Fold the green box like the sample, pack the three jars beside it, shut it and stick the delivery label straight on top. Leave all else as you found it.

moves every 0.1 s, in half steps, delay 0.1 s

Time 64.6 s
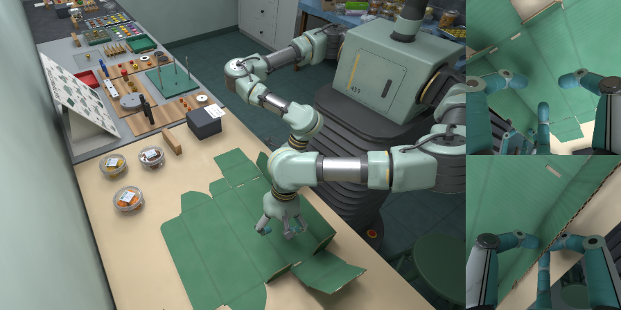C546 R539689403479597488583524550012t500483632i510508632m489507632e504623461 L527673349500600500414500449046t500531633i527485633m473484633e595596337

Rm496502500
hold
hold
Rm499500500
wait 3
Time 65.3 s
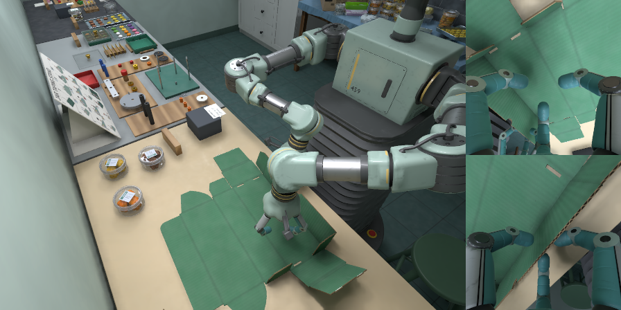C546 R539689403479597488583524550030t500477632i520512633m480512632e504623461 L527673349500600500414500449046t500531633i527485633m473484633e595596337

R502494501
R507474505
R511450508
R515430510
R517426510
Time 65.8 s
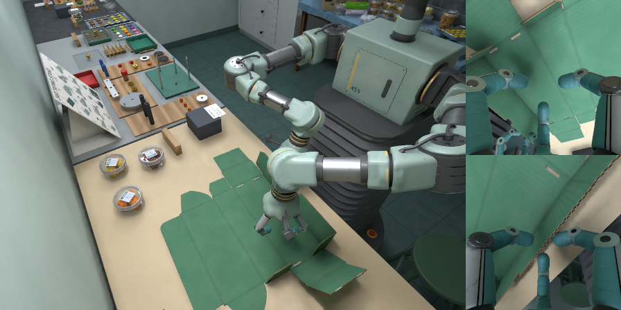C546 R540685403479597487583524550030t500477632i520512633m480512632e504621461 L527673349500600500414500449046t500531633i527485633m473484633e595596337

R513444509
hold
hold
hold
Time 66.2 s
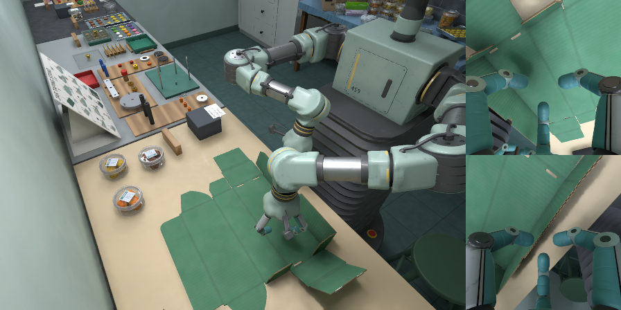C546 R542677404479597487583524550030t500477632i520512633m480512632e504614460 L527673349500600500414500449046t500531633i527485633m473484633e595596337

hold
R467492506503486495500 L489532512501502498500t500503502i504497504m496498504
R430486512507470493500 L479566522501504498500t500507509i508495512m492495512
R398482516510460490500 L471594531501506498500t500520513i516490512m484491512
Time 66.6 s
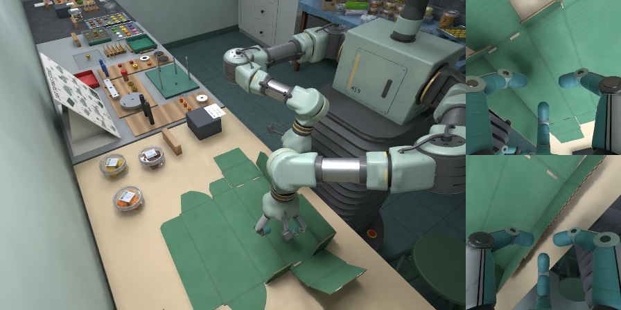C546 R538676405481598488580522555030t500477632i520512633m480512632e502613464 L526677350500600500414501449054t500534636i531482637m469482638e593599338

R387482518511454488500 L469600534501506498500t500524511i519489509m481489509
R384480519509452487500 L475590529i515492504
R387480518509450487500 L483578520500504500500
R388482516508450486500 L493564510
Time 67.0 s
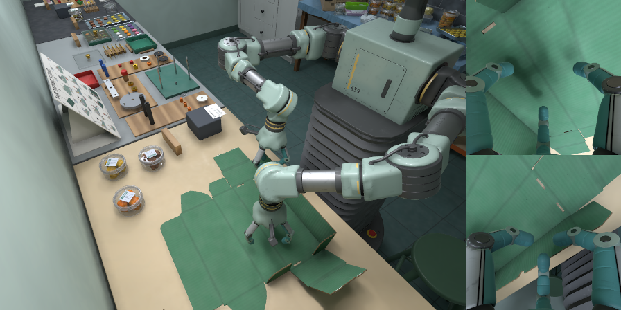C546 R522674407490599490567514573030t500477632i520512633m480512632e499610475 L521691354502600501413502451096t500556647i548472647m452472647e587607342

R391484516506450487500 L498556506i501499500
R399492515504450488500 L500550503
R408498513501450491500 L502544501
R420508512499448494500 L504534501m499500500
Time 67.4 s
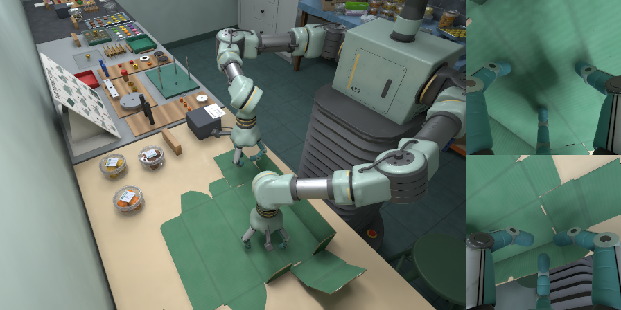C546 R505672410500600492546507589030t500477632i520512633m480512632e498607483 L520699355501600501412501452099t500557647i551470646m451471646e585614344

R431520508495448497500 L504534501t500502500
R442532506494448498500 L504534501i499501501
R454540507493450500500
R461542507492450501500 Lm498501501
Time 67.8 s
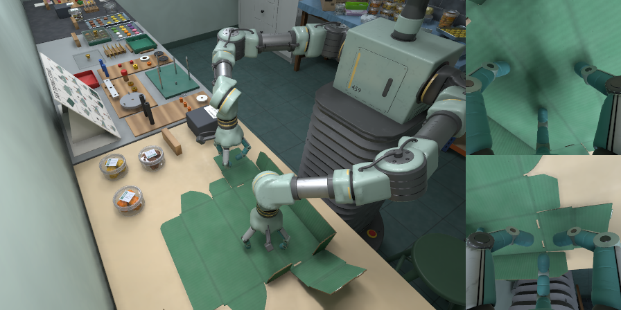C546 R494676412505599490516509598030t500477632i520512633m480512632e497609486 L520699355500600500412501452100t500556646i551470646m451470646e585615344

R465544507492448501500 Lt500503500m498502501
R466546510490448503500 Li499503502
R468546511489448502500 Lt500504501m498503502
R466546513488450504500
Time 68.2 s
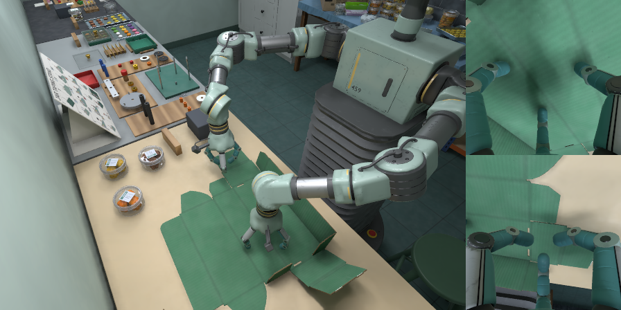C546 R489683413507599487491513599030t500477632i520512633m480512632e497612488 L520699355501600500412501452100t500556646i551469646m451470646e585615344

R465546515488450504500 Lt500505501i498504502
R467548516489450505500 Lm497503502
R467546516489452505500
R476532510492466504500 Lt500505500m497503501
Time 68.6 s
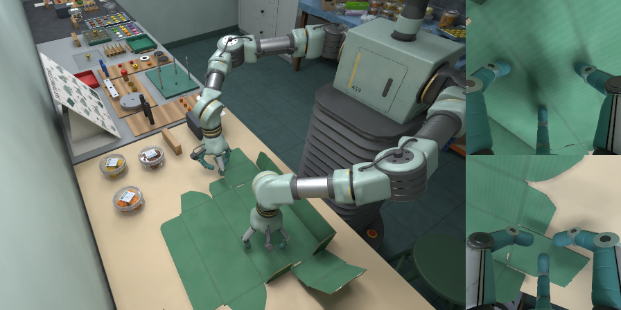C546 R484690415509598483464519591030t500477632i520512633m480512632e497617491 L520699355501600501412501452099t500557647i551470646m451470647e585615344

R487518505 Lt500506500
Li498504502m496503501
Lm496504501
Lt500506500
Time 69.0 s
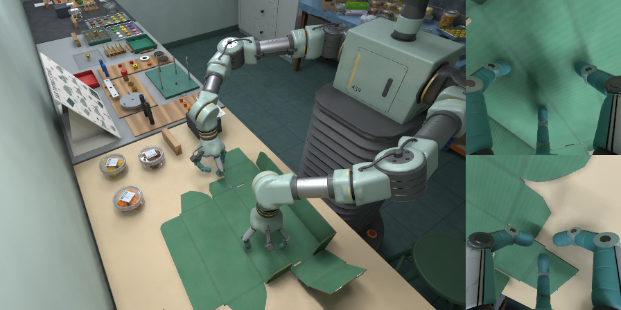C546 R481694416510598482454521586030t500477632i520512633m480512632e497619492 L520699355501600501412501452100t500557647i551470646m451470647e585615344

Lt500506500
Lm495503501
Li498504501
R498500496 Lt500506500
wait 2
Lm494503501
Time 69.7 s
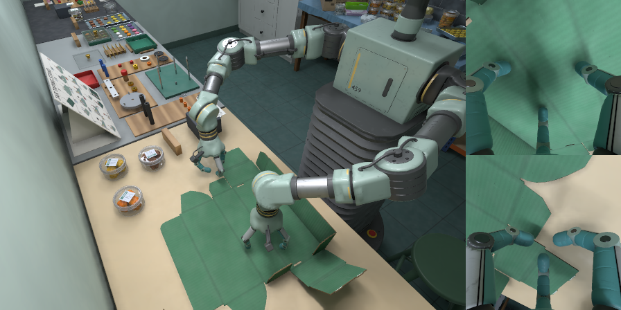C546 R481694416510598482454521586030t500477632i520512633m480512632e497619492 L520699355501600501412501452100t500558647i551471647m451471647e584615345

hold
Li497505501
Lt500507499
R500510497 L502536504
R500526493500498500500 L499536509t500505500
R501544491 L499536512m494503500
R502552487 Lt500501501
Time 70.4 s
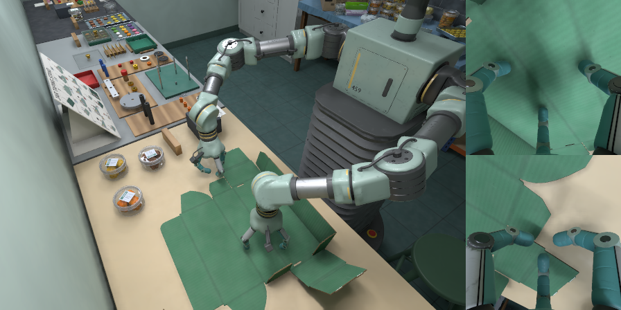C546 R481695416510598482454521586030t500477632i520512633m480512632e497620491 L520699355502600501412502452103t500562646i551471646m451471647e584615345

R507548480 Lt500500501m492503501
R514532470 Lt500499501
R515516469 Lt500498500i495505502
R512504476 Lt500497500i494505502m490504501
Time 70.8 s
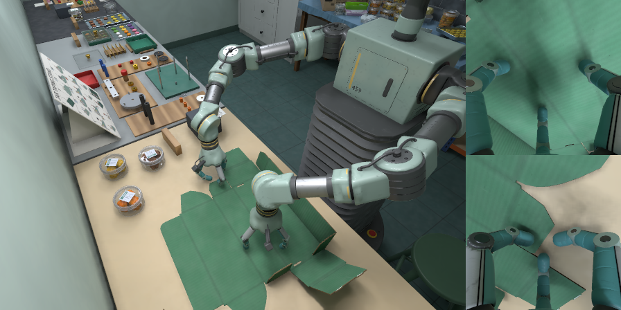C546 R483703412510598482453521586030t500477632i520512632m480512632e498625486 L520699355501600501412501452103t500562647i553470646m452470646e584615345

Lt500496500m489504501
Ri501497500m500497500 Li492506502
Ri501496500m500496500 Li495503501m494503500
Ri501495500m500495500 Lt500493501i492504501m505503501
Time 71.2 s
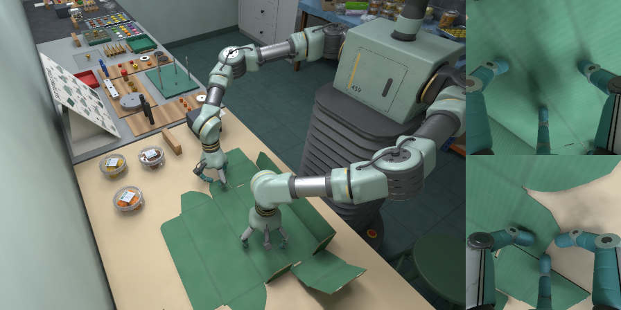C546 R483703411510598482453520586032t500477632i519515632m480515632e498625486 L520699356501600501412502452105t500561646i554470647m449472647e584615345

Rm500494500 Lt500489500i486507500m513506500
R506494492500500500500i501494500 Lt500486500i481510500m518509500
R506484492503500502500m500493500
R508472489509500504500i502493500 Lt500490500i483509500m514508500
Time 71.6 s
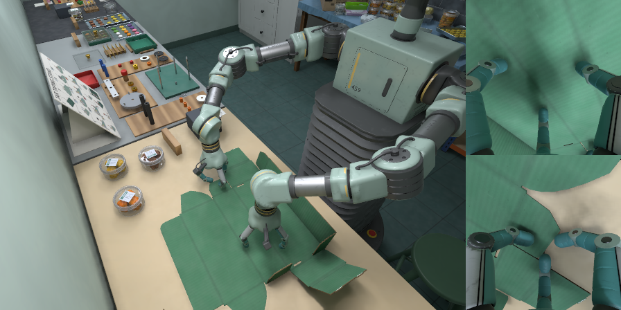C546 R483703412510598482453520586032t500477632i519514633m480514632e498625486 L519699356501600500412501452102t500557646i555470646m450471646e584615345

R510462482514498508500m500493500 Lt500493501i488506501m509506501
R514456473519498511500m500493500 Lt500496500i492504501m504503501
R517456468524498514500i502493499m500492499 Lt500498500i495503501m501502501
R523458460528500515500 Lt500499500i497501501m500501501
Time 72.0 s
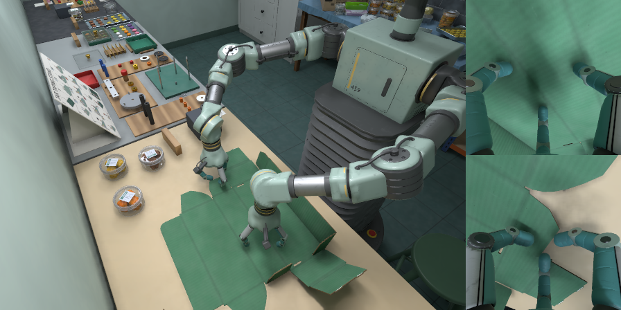C546 R483698411506599489453513587031t500477632i520513633m480514634e498620482 L519699356500600500412500452093t500555646i549472645m455473645e584615345

R523462460525500513500i502492499m500491498 Lt500500501i498501502m499500502
R512474479508500503500 Lt500501501i499500502m498499502
R497490508484498491500m500491499
R481510533468500483500 Li500499501m497498501
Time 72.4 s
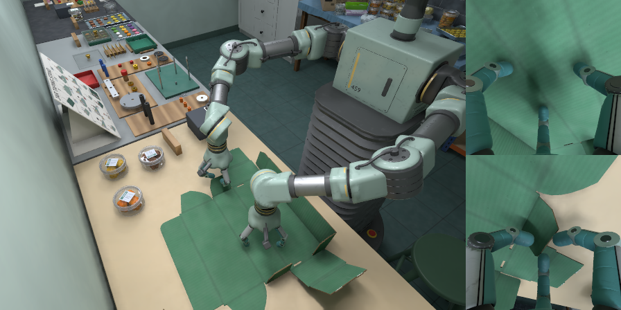C546 R485691407499600501452499588029t500477632i520510632m480511632e500613472 L519699356500600501412500452093t500555646i548473645m454474646e584615345

R476524544458500476500m500496500 Lt500501500
R480534539456500476500i500502501m500501500 L512536496t500502500
R485540528454500475500i499505501m500505501 L513536495
R489544519456500476500i498505501m500506501 L516536492
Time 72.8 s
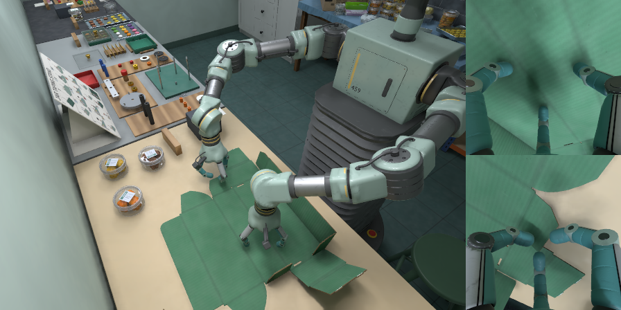C546 R483694412510598482453521586028t500477632i522506632m480505632e497620487 L519699356500600500412500453093t500555646i548472645m454474645e584615345

R492544511457500477500i499504500 L515536489i501499501m497498501
R502530494469500485500m500503500
R514512473i500501500 Li502499502
R523488457497502500500
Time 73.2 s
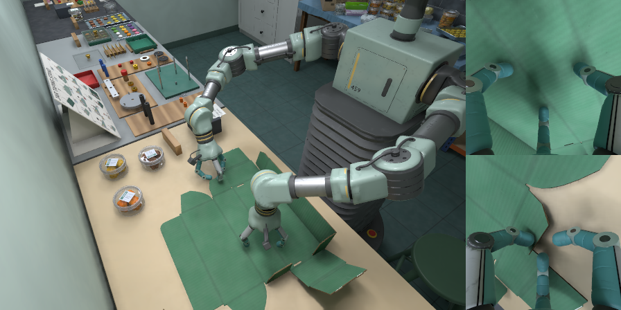C546 R482701414522589461457545578029t500477632i520511632m480511633e499631498 L519699356500600501412500453093t500555646i547472645m453474645e584615345

R526468452509500504500
R526454452519500508500
R527450451524500512500
R531456446527500514500
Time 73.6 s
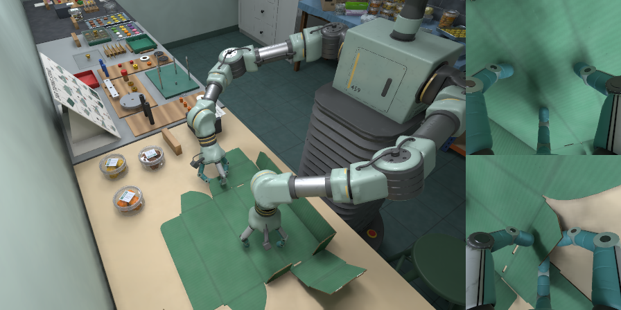C546 R485698407521590462457544579030t500477632i520512633m480512632e498629493 L519699356500600500412501453094t500556646i546472645m452473645e584615345

R533466440528500515500
R536480435522500513500m499499500
R536494432517500510500
R535512437
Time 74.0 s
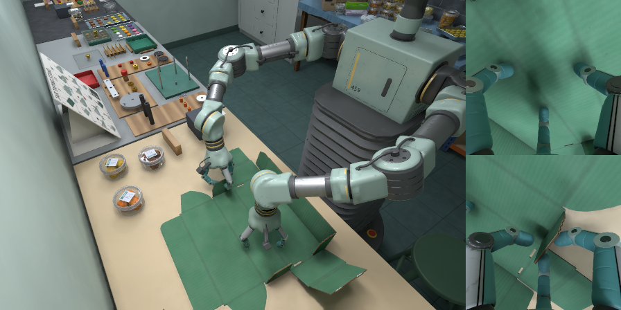C546 R491692398513596476454528584030t500477632i520512633m480512632e499621477 L519699356500600500412501453094t500556646i546472645m452473645e584615345

R533528440i500498499
R529540449m500499500
R523546457
R515534472
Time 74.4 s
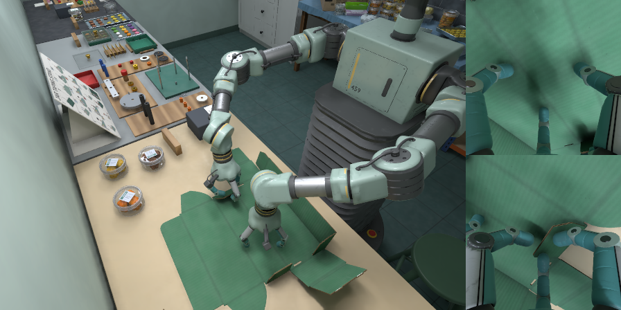C546 R495696389512597479453524585030t500477632i520511632m480512632e502623467 L519699356500600500412501453094t500556646i546472645m452473645e584615345

R509522484i500501500
hold
hold
hold
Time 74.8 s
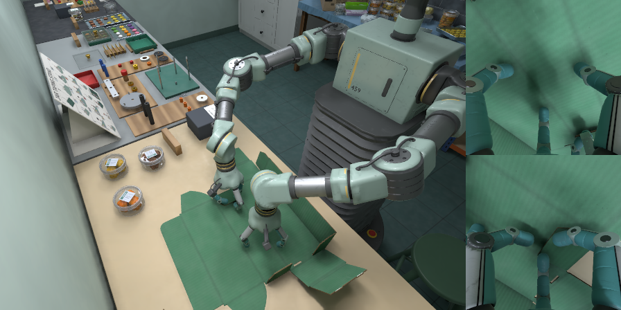C546 R497700387512597479453524585030t500477632i520511632m480511632e503625466 L519699356500600500412501453094t500556646i546472645m452473645e584615345

R500496500502500501500
R492476514507500505500m500499501
R484456530513500506500
R471448551513500506500m500500501
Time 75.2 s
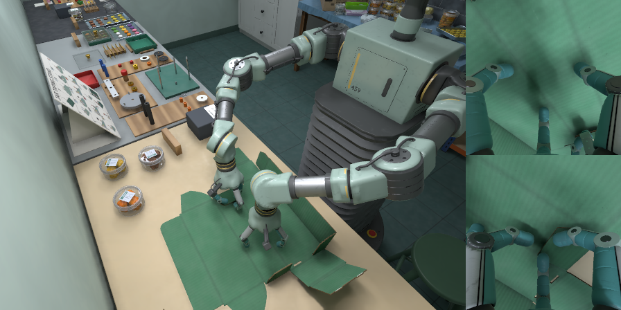C546 R496698388511597480453523585030t500477632i520512632m480511633e502623466 L519699356500600500412501453094t500556646i546472645m452473645e584615345

R465450563
R462452568
R465446563
R474434548m500501499
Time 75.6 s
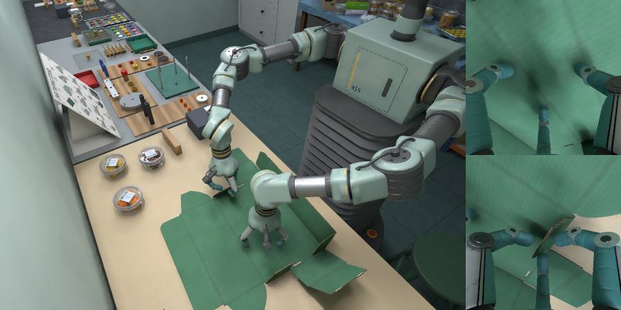C546 R491690398509598484453518586030t500477632i520512632m480511633e499616475 L519699356500600500412501453094t500556646i546472645m452473645e584615345

R484424530
R494438513
hold
hold
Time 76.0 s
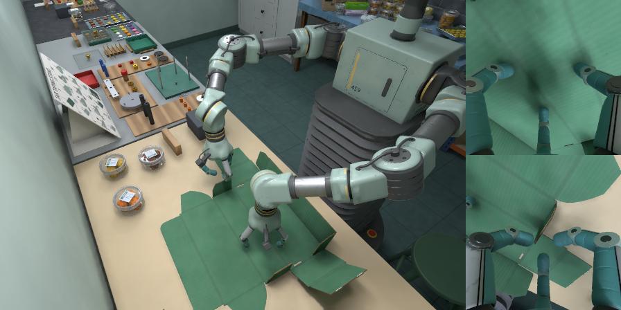C546 R488680403509598484453518586030t500477632i520512632m480512632e498610479 L519699356500600500412501453094t500556646i546472645m452473645e584615345

hold
hold
R518490530504514501500t500495500i504502500m496502500 L518494498
R538480561509528501500t500489503i511506505m489506505 L528460505
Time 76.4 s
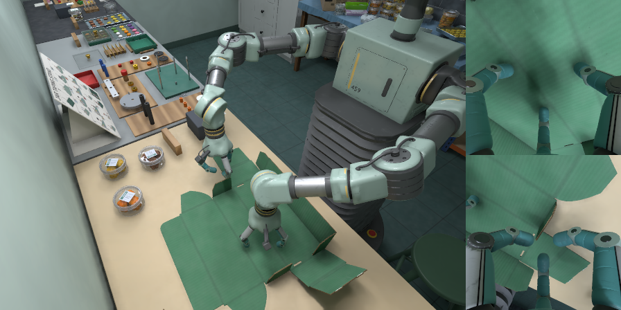C546 R488679404509599485454517587032t500476632i521512632m479512632e498609480 L519699356501600500412501453094t500556646i545473645m451474646e584615345

R554472587512540501500t500486509i516509513m484509513 L557452523
R568466594512544501500t500486512 L583452546
R575474592512546501500m492505507 L604470557t500501500i502499500m499499500
R577482581510546500500i503502502 L606488558
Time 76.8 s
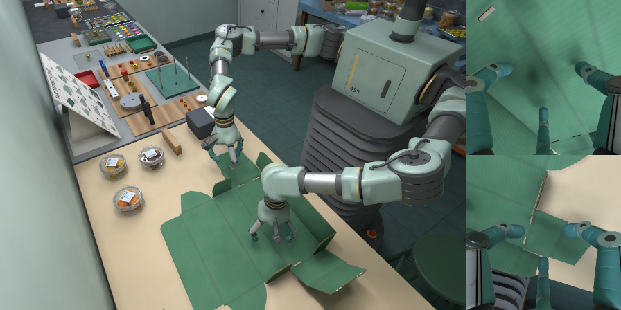C546 R497674417505599489474511596067t500459644i536521645m464521645e497605494 L530693361501600500412501452098t500557646i549471647m451472646e592608338

R557494555508534499500t500497502 L574498540
Rt500499500 L541502522
Rt500499500
hold
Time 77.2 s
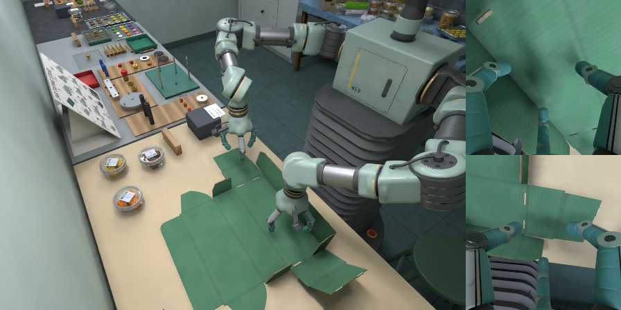C546 R504674424504600492489508599069t500457645i537522645m463521645e497604498 L539693366501600501412501452100t500558646i550471647m450471646e596607335

hold
hold
R503496502
R507496505500502500500 L503498502
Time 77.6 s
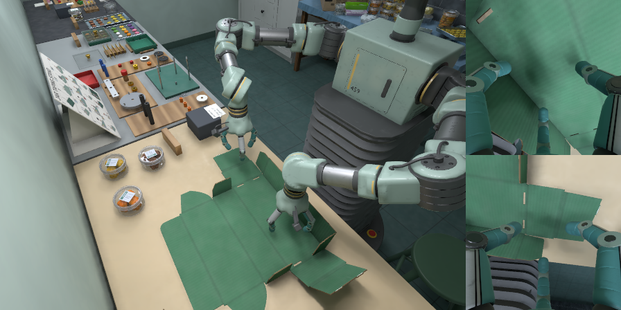C546 R504674424504600492489508599070t500457646i537522645m463521645e497604499 L539693366501600501412501452100t500558646i550471647m450471646e596607334

R529498521502514501500 L511508505
R555500536504528501500 L517520510
R579502551506540502500 L519532508
R592502557509544501500 L513538506
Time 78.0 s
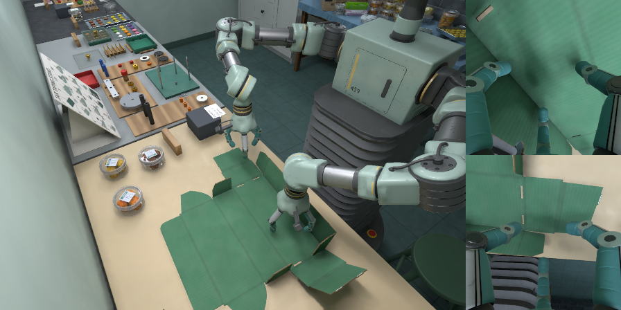C546 R510674429503600494501506600070t500457646i537522645m463521645e497605501 L541696367501600501412501452100t500558646i550471647m450471646e596608334

R598502559509546501500 L506542502
R601502559509546501500 L502542501
R602502557508548503500 L503534500
R599504550508546503500 Li499502501
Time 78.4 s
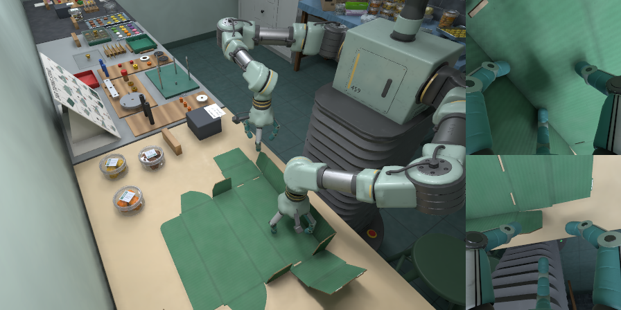C546 R524674437501600497523503597070t500457646i537522645m463521645e497606503 L541699367501600500412501452101t500557646i551470646m450470646e596611334

R572502534506534502500 Lm499501501
R539502518 Lt500501501
Lm499502502
Lt500502501i498503501
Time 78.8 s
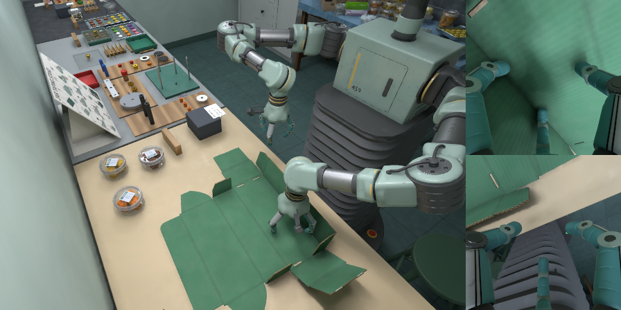C546 R535675443499600500540500592070t500457646i537522645m463521645e497608501 L541699367501600500412501452101t500557646i551469646m450470646e596611335

R501498498
Li498504502
R498516496 Lt500503501m499503502
R493546493500500497500 Li497505502m498503502
